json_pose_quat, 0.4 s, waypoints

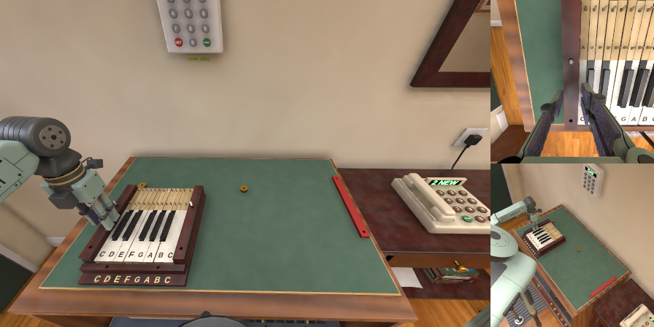R 643 189 95, -1 0 -100, -42 -91 0, 31. Base. Camera 234 -34 516, 71 -31 -64, -40 -92 0
{"arm": {"position": [0.643, 0.189, 0.095], "rotation": [0.001, 0.977, -0.212, -0.006], "gripper": 0.031}, "base": [0.000, 0.000, 0.000]}

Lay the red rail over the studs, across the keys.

{"arm": {"position": [0.618, 0.055, 0.128], "rotation": [0.001, 0.977, -0.213, -0.005], "gripper": 0.034}}
